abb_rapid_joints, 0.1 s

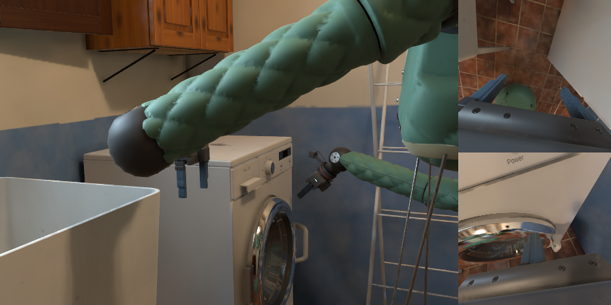R joints -13 20 33 103 41 -57 -24, 586 -690 654, 73 -7 -68, -9 -100 1, 0. L joints 62 19 -79 96 -116 94 -106, 712 -93 799, 0 0 -100, 0 -100 0, 110. Torso joints 682. Camera 81 1062 1091, 41 -90 -15, -91 -41 -3
T_ROB_R: MoveAbsJ [-13.2,20.4,32.5,102.9,41.5,-56.6,-23.6], vmax, fine, tool0;
T_ROB_R: g_MoveTo 0.0;
T_ROB_L: MoveAbsJ [62.3,18.6,-79.2,96.2,-116.1,93.8,-105.9], vmax, fine, tool0;
T_ROB_L: g_MoveTo 110.0;
Set_torso [682.3];

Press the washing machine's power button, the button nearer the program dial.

T_ROB_R: MoveAbsJ [-13.8,18.5,34.1,104.0,47.1,-48.1,-28.2], vmax, fine, tool0;
